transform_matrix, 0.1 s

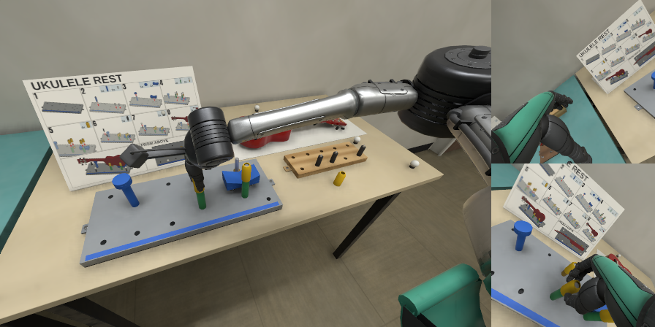R 465 -44 121, 1 3 -100, 100 1 1, 17, tips 14 29 124, 24 61 125, 6 62 125, -10 43 56, -22 42 51. L 448 419 325, 0 -1 -100, -100 0 0, 96, tips 15 12 123, 21 -106 124, 4 -106 125, -13 -107 122, -28 -104 102. Base. Head -20 36. Camera 139 -30 472, 68 -28 -68, -34 -94 5
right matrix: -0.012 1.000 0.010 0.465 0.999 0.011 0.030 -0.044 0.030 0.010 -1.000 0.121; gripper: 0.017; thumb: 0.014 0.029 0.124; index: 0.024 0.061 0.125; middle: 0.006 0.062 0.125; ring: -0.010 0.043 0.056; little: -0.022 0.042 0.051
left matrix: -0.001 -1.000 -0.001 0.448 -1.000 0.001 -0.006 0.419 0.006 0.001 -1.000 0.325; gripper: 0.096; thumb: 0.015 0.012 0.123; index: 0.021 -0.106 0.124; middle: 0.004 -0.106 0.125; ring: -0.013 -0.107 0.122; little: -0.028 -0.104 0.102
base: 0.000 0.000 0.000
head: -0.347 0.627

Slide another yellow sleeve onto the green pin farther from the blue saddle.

right matrix: -0.011 1.000 0.010 0.465 1.000 0.010 0.030 -0.044 0.029 0.010 -1.000 0.122; gripper: 0.019; index: 0.024 0.063 0.125; middle: 0.006 0.064 0.125; ring: -0.010 0.044 0.055; little: -0.021 0.042 0.051
